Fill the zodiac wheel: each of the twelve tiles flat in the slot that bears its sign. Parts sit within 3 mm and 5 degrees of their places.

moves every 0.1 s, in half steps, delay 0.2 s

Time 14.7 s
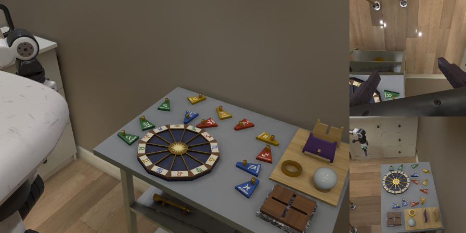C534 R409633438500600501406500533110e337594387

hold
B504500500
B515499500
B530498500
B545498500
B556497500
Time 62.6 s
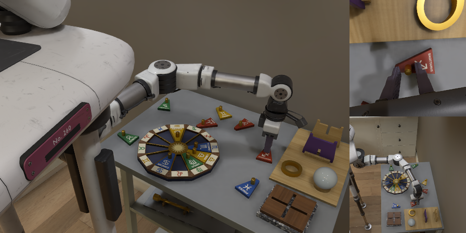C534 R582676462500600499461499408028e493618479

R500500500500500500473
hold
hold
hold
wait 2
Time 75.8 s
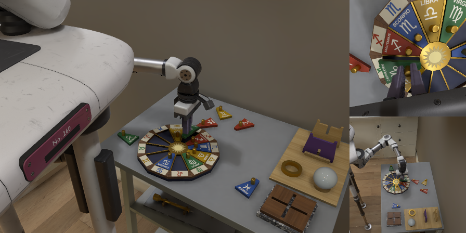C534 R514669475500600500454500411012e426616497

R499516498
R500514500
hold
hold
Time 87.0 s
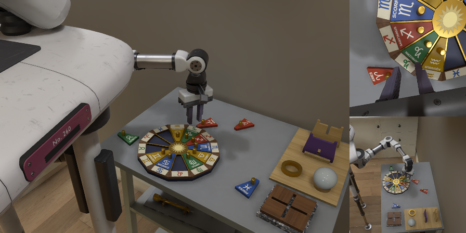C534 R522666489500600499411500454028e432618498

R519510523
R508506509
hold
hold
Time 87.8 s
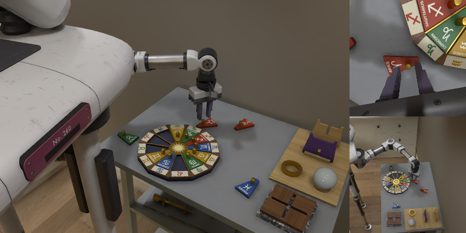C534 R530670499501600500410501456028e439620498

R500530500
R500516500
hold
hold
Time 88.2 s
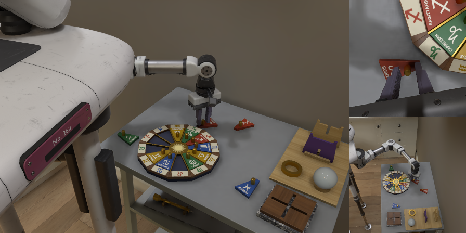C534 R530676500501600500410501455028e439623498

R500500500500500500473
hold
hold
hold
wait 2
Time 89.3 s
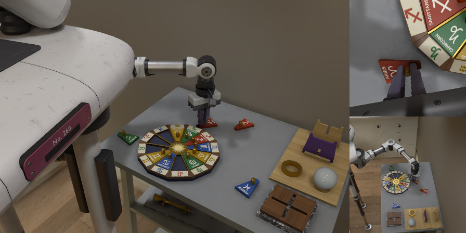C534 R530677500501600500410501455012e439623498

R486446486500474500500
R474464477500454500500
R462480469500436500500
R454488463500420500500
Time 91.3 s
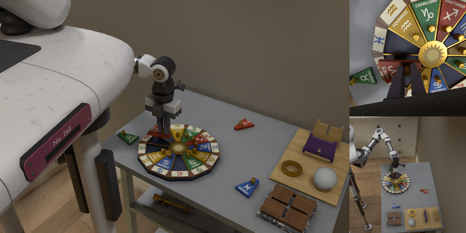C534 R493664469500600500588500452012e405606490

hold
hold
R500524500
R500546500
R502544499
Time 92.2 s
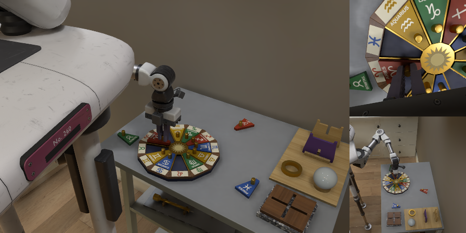C534 R493672469500600500588500453012e405609491

hold
hold
R500502500500500500516
hold
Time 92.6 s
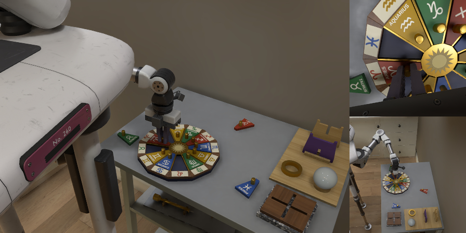C534 R493674469500600500588500453012e405610491

hold
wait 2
R500500500
hold
hold
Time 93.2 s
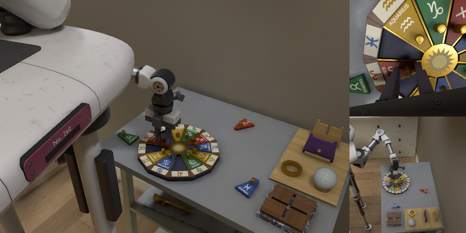C534 R493674469500600500588500453028e405610491

R500478500
R498458501
R482454507
R462466513
R435480522e422508465
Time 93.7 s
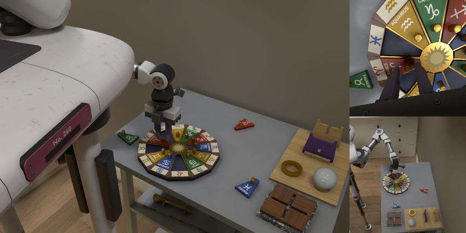C534 R493669469500600501588500453028e405608490

R413488530500502500500
R391502537500504500500
R384510541500504500500
R394520535
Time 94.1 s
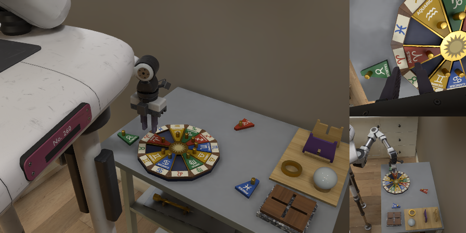C534 R479665474500600501588500452028e391608483

R416520527500502500500
R447518517e459524456
R469512510
R487506506
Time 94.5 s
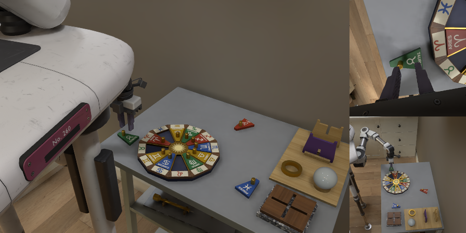C534 R459669481501600501587499451028e371613467

hold
R500500500
hold
hold
R501518502500506500500
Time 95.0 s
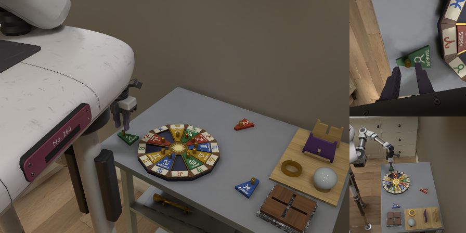C534 R456670482501600501587500451028e367615464

R503534503498510501500
R503538503498508501500
R501530502500504500500
R500518500
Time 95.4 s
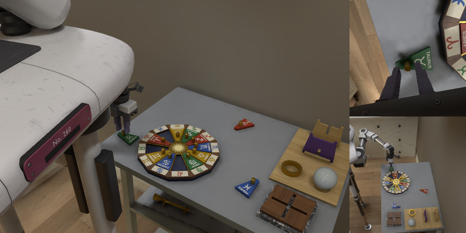C534 R457674482500600500585500447028e368617464

hold
hold
R500500500500500500473
hold
hold
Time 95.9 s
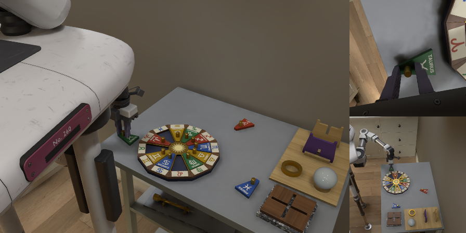C534 R457677482500600500584500446028e368619465

hold
hold
hold
hold
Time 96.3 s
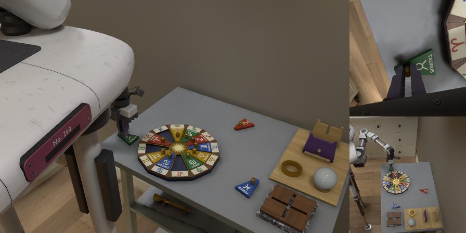C534 R457677482500600500584500446012e368619465

hold
R500470500
R500442500500502500500
R506432498501512502500
R513446494500526500500
R524466488500546500500
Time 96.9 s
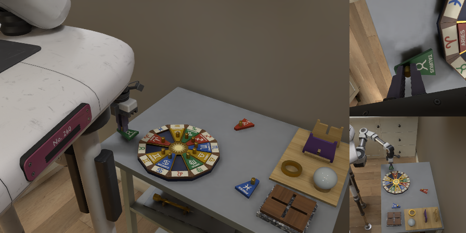C534 R457670482500600500584500445012e368616464

R532482482500564500500e525510531
R538492477500580500500
R541494474500588500500
R544494475500592500500
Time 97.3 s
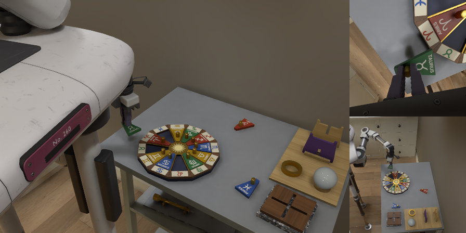C534 R462664479500600501559501420012e371614468

R544496475500592500500
R544498475499592498500
R544500472499592498500
R544500472500592500500
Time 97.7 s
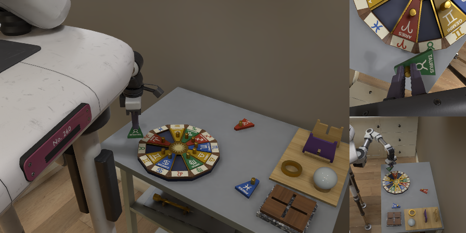C534 R470663474500600501500501400012e380616476

R544502475500592500500e549486532
R542502476500592500500e551480528
R542504476500592500500e552494529
R543506473500594500500
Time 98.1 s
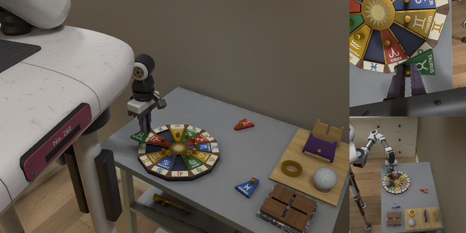C534 R479663469500600501440501420012e389618484

R543508473500590500500
R536508478500576500500
R529506484500558500500
R518504490500538500500
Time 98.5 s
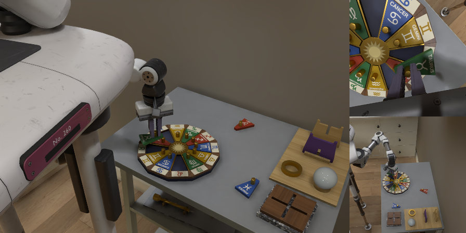C534 R488664463500600501404501471012e401618490

R509504492500524500500
R505502496500512500500
hold
R501500502500502500500
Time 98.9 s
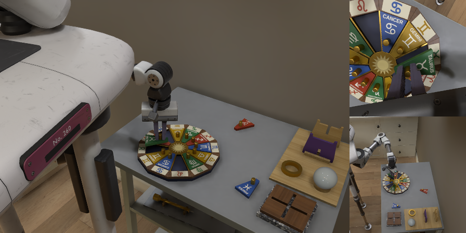C534 R491665461500600501400500496012e407620492

R500500500
hold
hold
R500524500
R500546500
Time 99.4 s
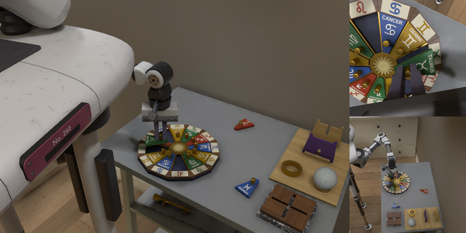C534 R491665461500600500400500497012e407620493

R500544500
R500524500
R500516500
R499516498
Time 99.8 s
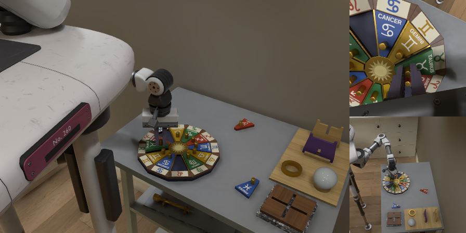C534 R491672462500600500400500497012e407623493

R500512500
hold
hold
R500502500500500500516
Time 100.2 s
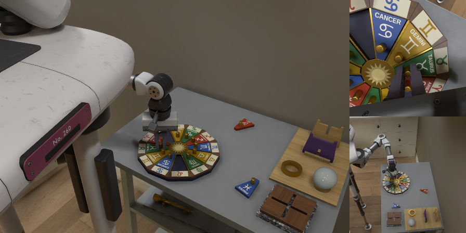C534 R491674461500600501400500497012e407624492

hold
hold
hold
hold
hold
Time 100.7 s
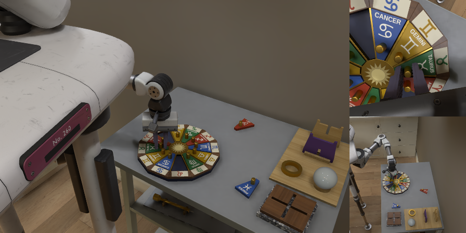C534 R491675461500600501400500497026e407624492

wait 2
R500478500
R504458499
R516454492500494500500
R534466482498490501500
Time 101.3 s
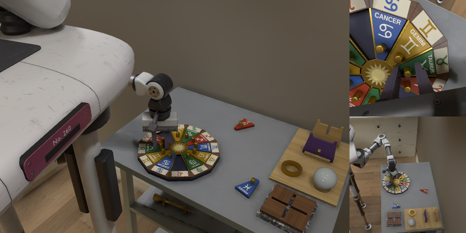C534 R491673461500600501400500497028e407624492

R562478468498482501500
R585486456500478500500
R605490445500472500500
R614492440500468500500
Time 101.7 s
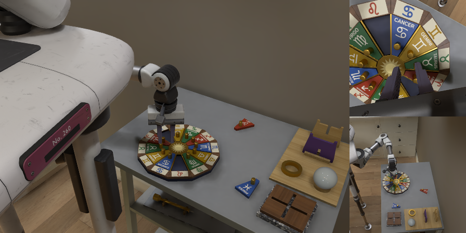C534 R498666458500600500400500491028e416618495

R620496438500466500500e655480494
R620502438502468499500
R620506438502468499500
R620510438500466497500
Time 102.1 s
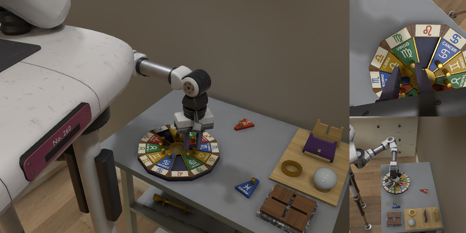C534 R520664446499600500405499470028e445612497

R621514437500466497500
R618520439500468497500
R602520448499472498500
R580518458499478498500
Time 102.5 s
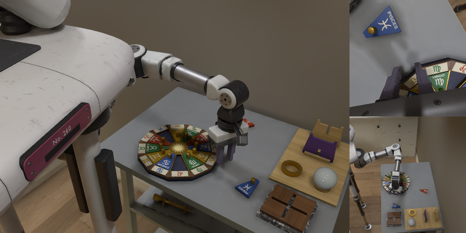C534 R544666433500600500414500449028e473610489

R552514475500486497500
R530510486502492499500
R512504496
R504500499
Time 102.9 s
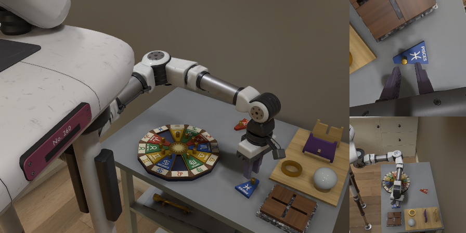C534 R561669424500600499423500436028e489611480

hold
R500500500
hold
R500510500
R500526503
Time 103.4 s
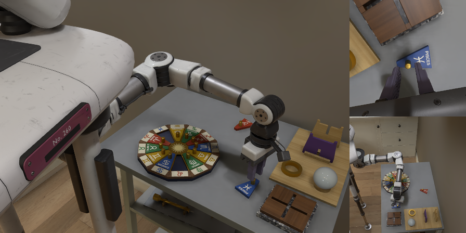C534 R562670423500600500424500435028e491611479

R498536501
R498534501
R500524500
R500512500499500498500
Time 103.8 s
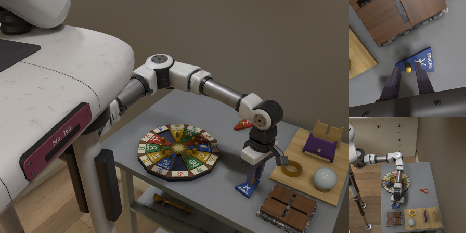C534 R562675423500600500424500435028e491613480

hold
hold
R500498500500500500473
hold
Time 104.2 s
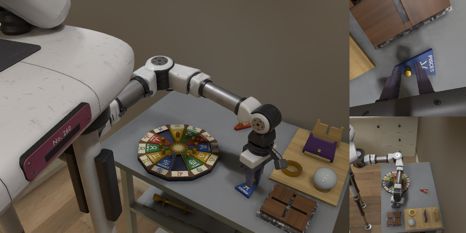C534 R562677423501600499424500435028e491615480

hold
hold
hold
hold
hold
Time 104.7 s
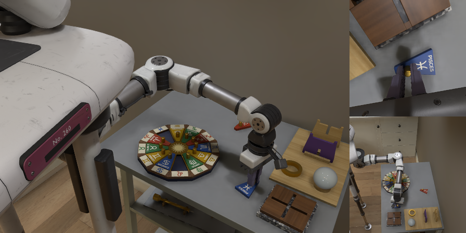C534 R562677423501600499424500435012e491615480

hold
R500470500
R498442501500502500500
R489432509500510500500
R474446522501520502500
R454464538500536500500
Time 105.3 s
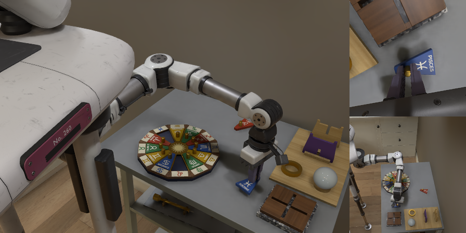C534 R562671423501600499424500435012e490612480

R434478552498550501500e429504543
R417488563498562501500e411516549
R412490569498568501500
R409492572500570500500
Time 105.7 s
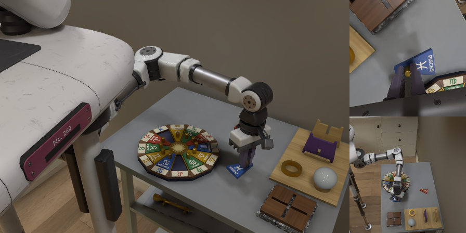C534 R554663430501600499411501454012e481609485

R407494573501572502500
R406498572501572502500
R407500573500572503500
R407504573498572501500
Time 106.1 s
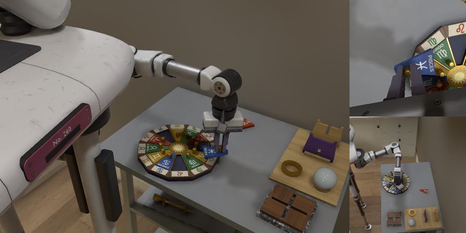C534 R536661445501600499400501501012e460612494

R407506573500572500500e377518505
R407508573500572500500e374502494
R410510571501570502500e382508488
R424512559501560502500e401518486
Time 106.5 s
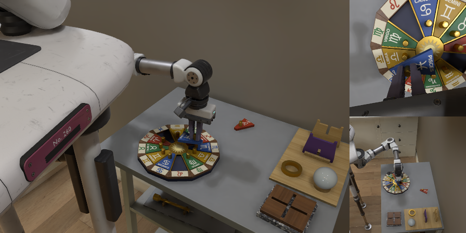C534 R517662460501600499413501548012e435617498

R441510545500546500500
R463508530500530500500
R478504518500518500500
R489502509501510502500
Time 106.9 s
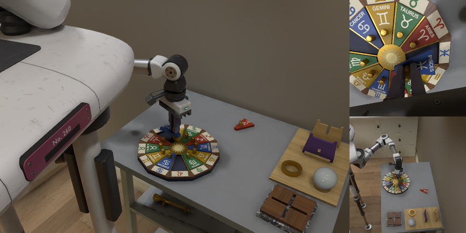C534 R501664472501600499439501580012e415620495

R495502504
hold
R500500500
hold
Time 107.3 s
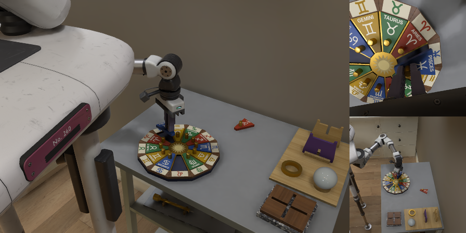C534 R498665475500600500447500585012e411621494

hold
R500524500
R500546500
R500544500
R500524500
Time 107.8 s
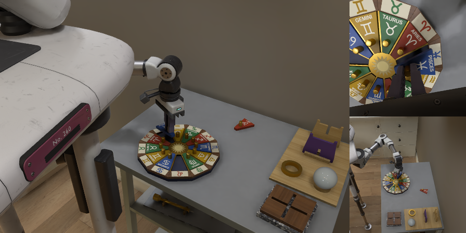C534 R498668475500600500447500585012e411622494

R500516500
R500516500
R500512500
hold
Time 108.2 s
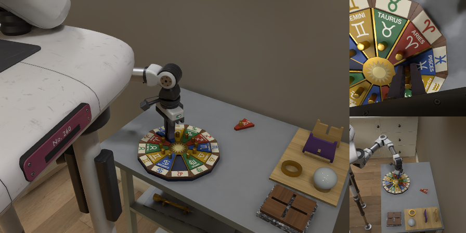C534 R498673475500600500447500585012e410625494

hold
R500502500500500500516
hold
hold
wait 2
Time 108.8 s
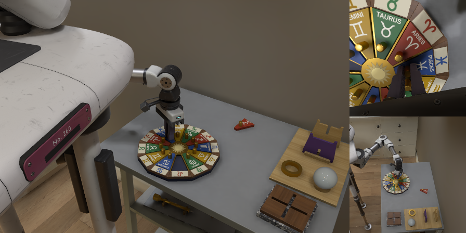C534 R498674475500600500447500585012e410626494

hold
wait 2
R500478500
R503458500500498500500
R515454506500490500500
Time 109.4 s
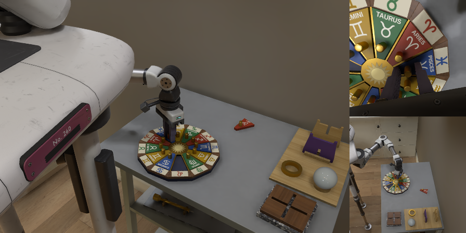C534 R498674475500600500447500585028e410626494

R533466512500476500500
R559478522500460500500
R580486528500444500500
R597492534500432500500
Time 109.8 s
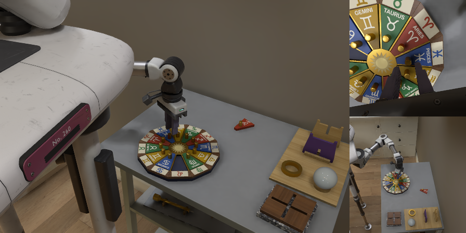C534 R501667476500600500441500580028e414621495

R606494538500424500500
R611496541502420499500
R613500540502420499500
R613506540502420499500
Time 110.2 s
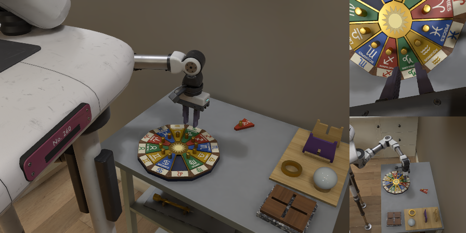C534 R520664482500600499412500547028e431617497

R611512541502420499500
R611516541502418499500
R610518539502422499500
R595520534502432499500
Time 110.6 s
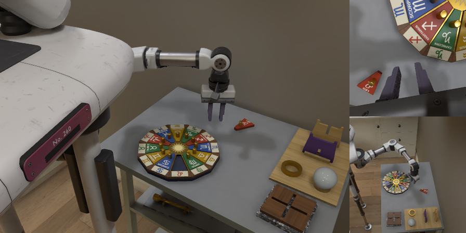C534 R542665489500600499400500493028e452615496

R575520529502446499500
R549514519502464499500
R527510511502480499500
R511504504
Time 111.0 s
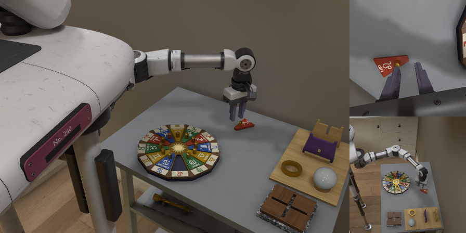C534 R561669496500600499415499448028e471616491

R504502502
R501500502500500500500
hold
hold
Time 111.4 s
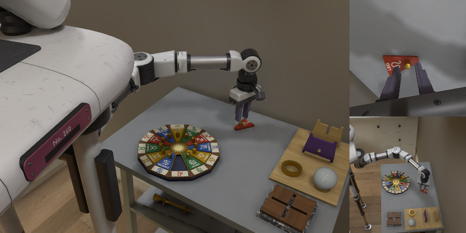C534 R565670497501600499420500440028e474616490

R499518498
R499534498
R498540501
R498530501
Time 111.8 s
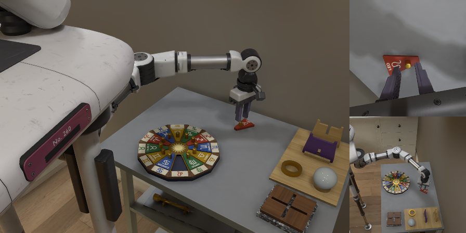C534 R565671497501600499420500440028e475617490

R500516500
R500506500
hold
R500500500500500500473
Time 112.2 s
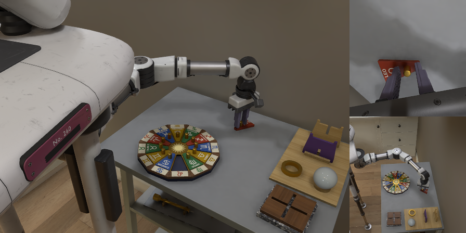C534 R565677497500600499420500440028e474620490

hold
hold
hold
hold
hold
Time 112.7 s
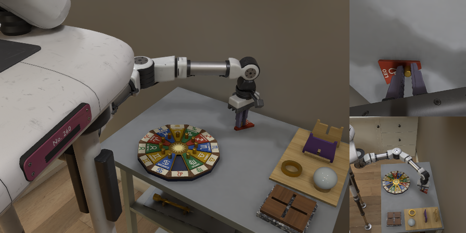C534 R565677497500600499420500440012e474620490

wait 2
R500470500
R499442498500502500500
R490430490500512500500
R475444479500526500500e478480508
